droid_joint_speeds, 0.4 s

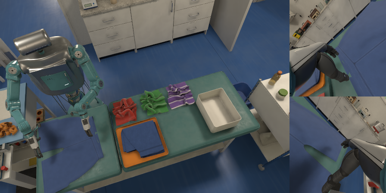R joints 34 31 -31 93 24 -67 26, 561 -244 808, -1 0 -100, 100 8 -1, 96, tips 15 -33 111, 21 125 111, 4 126 112. L joints 29 12 -30 98 0 -80 36, 535 141 811, 0 0 -100, -100 -7 0, 80, tips 15 0 124, 21 -94 125, 4 -94 125. Torso joints 302. Base. Camera 1292 487 2253, -54 10 -84, 28 96 -7

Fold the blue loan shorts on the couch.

[0.06, -0.21, -0.09, -0.77, -0.03, 0.62, -0.22, 0.00, 0.000, 0.003, 0.000, 0.000, -0.006, 0.004, 0.000, -0.006, 0.006, 0.08, 0.00, -0.23, -0.60, -0.03, 0.52, 0.25, 0.17, 0.000, 0.000, 0.000, 0.000, 0.000, 0.000, 0.000, 0.000, 0.000, 0.000, 0.000, 0.000, 0.000]
